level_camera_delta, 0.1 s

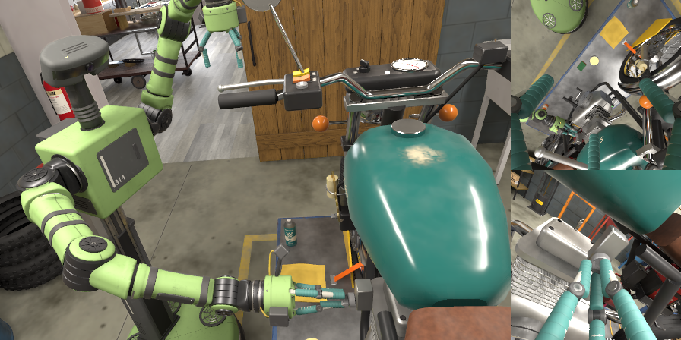R 80 619 447, 99 3 -10, -1 -93 -36, 12. L -107 274 941, 0 100 0, 45 0 89, 102. Camera 1714, -8 55 83, 99 14 0

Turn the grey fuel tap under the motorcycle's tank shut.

R500502499459498504488 L500500500
